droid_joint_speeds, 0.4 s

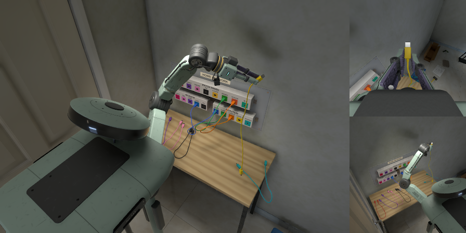R joints -30 112 33 91 -97 -82 -21, 653 -256 614, 48 -76 -44, -85 -53 0, 15. Torso joints 587. Base. Camera -167 -499 1123, 59 48 -65, 59 -81 -6

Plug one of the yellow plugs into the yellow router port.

[0.04, 0.07, -0.05, -0.12, 0.04, 0.05, 0.03, 1.00, 0.000, 0.000, 0.000, 0.000]
